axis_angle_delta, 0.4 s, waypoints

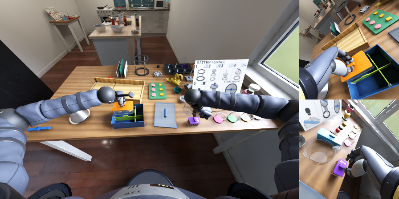R 461 -298 110, 0 0 -100, 9 -100 0, 24, tips 15 28 124, 24 66 125, 7 66 126, -10 41 66, -22 39 59. L 531 174 134, 0 -1 -100, -100 -6 0, 7, tips 15 -35 124, 23 -57 125, 6 -57 125, -10 -43 55, -22 -42 51. Base. Head 0 49. Camera 128 0 637, 66 0 -75, 0 -100 0

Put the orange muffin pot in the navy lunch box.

right position: 0.0 0.0 0.1; gripper: 2.4; thumb: 0.0 0.0 0.0; index: 0.0 0.0 0.1; middle: 0.0 0.0 0.0; ring: 0.0 0.0 -0.1; little: 0.0 0.0 0.0
left position: 0.0 0.0 -5.0; rotation: 0.94 0.21 0.26 0.5; gripper: 0.0; thumb: 0.2 -1.7 -0.6; index: -0.1 0.7 -0.3; middle: -0.1 0.8 -0.4; ring: 0.0 0.1 0.0; little: 0.0 0.0 0.0
base: 0.0 0.0 0.0
